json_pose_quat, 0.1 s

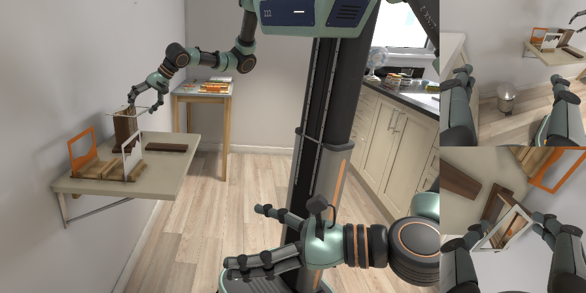R 457 -379 187, 57 -22 -79, 81 26 52, 74, tips 0 -50 146, 12 40 147, -12 42 147. L 427 363 146, 62 -74 -25, -75 -65 5, 126, tips 0 75 145, 12 -74 147, -12 -74 147. Base. Camera 641 666 469, -41 -82 -40, -90 44 3
{"right": {"position": [0.457, -0.379, 0.187], "rotation": [0.308, 0.601, 0.731, 0.102], "gripper": 0.074, "thumb": [0.000, -0.050, 0.146], "index": [0.012, 0.040, 0.147], "middle": [-0.012, 0.042, 0.147]}, "left": {"position": [0.427, 0.363, 0.146], "rotation": [0.272, 0.727, -0.314, 0.546], "gripper": 0.126, "thumb": [0.000, 0.075, 0.145], "index": [0.012, -0.074, 0.147], "middle": [-0.012, -0.074, 0.147]}, "base": [0.000, 0.000, 0.000]}

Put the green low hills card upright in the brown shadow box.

{"right": {"position": [0.442, -0.385, 0.182], "rotation": [0.393, 0.659, 0.616, 0.178], "gripper": 0.056, "thumb": [0.000, -0.041, 0.146], "index": [0.012, 0.028, 0.147], "middle": [-0.012, 0.031, 0.147]}, "left": {"position": [0.427, 0.362, 0.146], "rotation": [0.272, 0.727, -0.314, 0.547]}}
